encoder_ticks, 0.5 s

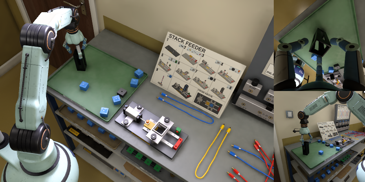R joints -27 35 79 -3 61 90, 516 265 1035, 0 0 -100, 48 -88 0, 68, tips 0 -42 146, 36 21 146, -36 21 147. Torso joints 310. Base. Camera -181 -621 2104, 49 35 -80, 57 -82 -1
1739,2451,2944,2019,2745,3070,68,0,-42,146,36,21,146,-36,21,147,310,0,0,2048

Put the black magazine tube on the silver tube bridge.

1740,2455,2950,2018,2734,3070,53,0,-30,146,26,15,146,-26,15,147,310,0,0,2048
